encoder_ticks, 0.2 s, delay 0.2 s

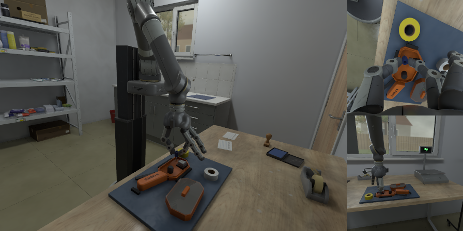R joints 67 48 30 108 -47 37 -31, 460 -344 72, 6 1 -100, 99 15 6, 12, tips 0 -19 176, 30 110 168, 0 16 178, -30 111 168. Torso joints 911. Base. Camera 727 -925 406, -43 86 -27, 88 47 7
2808,2591,2393,3278,1512,2469,1691,12,0,-19,176,30,110,168,0,16,178,-30,111,168,911,0,0,2048

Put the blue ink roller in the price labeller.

2798,2597,2385,3271,1509,2476,1694,0,0,-15,175,30,111,167,0,10,177,-30,116,164,911,0,0,2048
